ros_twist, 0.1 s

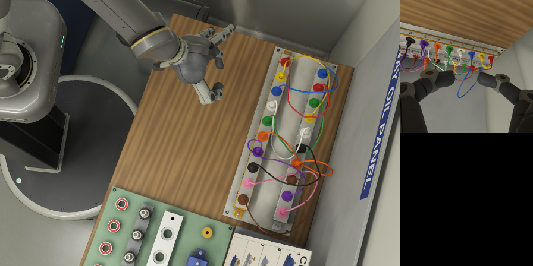R 555 67 195, 58 2 -82, -5 100 0, 35, tips 0 -30 158, 30 124 157, 0 28 160, -30 123 159. Base. Camera 543 -364 1408, -2 23 -97, 99 10 0

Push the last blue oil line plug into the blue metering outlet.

finished: true
